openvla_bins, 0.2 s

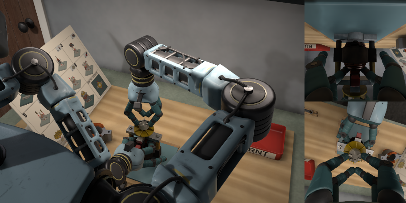R -22 49 868, 1 77 64, -99 -8 12, 24, tips 18 -21 130, 19 19 131, -19 5 127, -19 -7 127. L -29 138 902, 36 -18 91, -92 -24 32, 112, tips 19 64 132, 19 -71 129, -19 -17 131, -19 17 131. Base. Camera 780, -1 -77 -64

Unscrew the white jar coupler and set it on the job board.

122 129 127 127 59 72 22 128 128 128 128 128 128 128 128 128 128 128 128 128 128 128 128 128 128 255 128 128 128 128 128 128 128 128 128 128 128 128 128 128 128
